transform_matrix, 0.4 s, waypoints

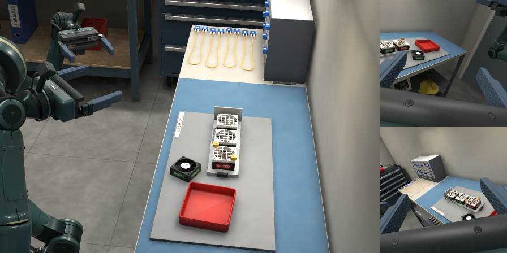R 418 -141 356, 72 69 -7, 68 -73 -8, 110. L 326 248 223, 54 -84 -7, -84 -54 6, 110. Base. Camera 608 -1085 917, 0 82 -58, 100 1 2
right matrix: 0.109 0.683 0.722 0.418 -0.012 -0.725 0.688 -0.141 0.994 -0.083 -0.071 0.356; gripper: 0.110
left matrix: 0.092 -0.836 0.540 0.326 -0.024 -0.544 -0.839 0.248 0.995 0.064 -0.070 0.223; gripper: 0.110
base: 0.000 0.000 0.000

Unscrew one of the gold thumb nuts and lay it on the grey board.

right matrix: 0.108 0.684 0.722 0.417 -0.012 -0.725 0.689 -0.141 0.994 -0.083 -0.070 0.357
left matrix: 0.091 -0.836 0.541 0.325 -0.024 -0.544 -0.838 0.247 0.996 0.063 -0.070 0.223
base: 0.095 0.038 -0.061
